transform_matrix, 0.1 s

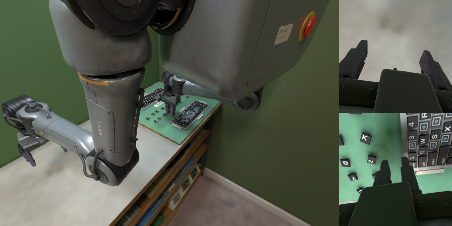R 394 -160 55, 0 0 -100, -96 -29 0, 22. L 433 409 104, 0 0 -100, 0 -100 0, 94. Base. Camera -187 342 606, 62 -53 -58, -65 -76 0
right matrix: 0.293 -0.956 -0.001 0.394 -0.956 -0.293 -0.003 -0.160 0.002 0.002 -1.000 0.055; gripper: 0.022
left matrix: 1.000 0.000 0.000 0.433 0.000 -1.000 0.001 0.409 0.000 -0.001 -1.000 0.104; gripper: 0.094
base: 0.000 0.000 0.000

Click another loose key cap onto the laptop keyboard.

right matrix: 0.333 -0.943 0.000 0.417 -0.943 -0.333 -0.002 -0.129 0.002 0.001 -1.000 0.056
left matrix: 1.000 0.000 0.000 0.433 0.000 -1.000 0.000 0.409 0.000 0.000 -1.000 0.104
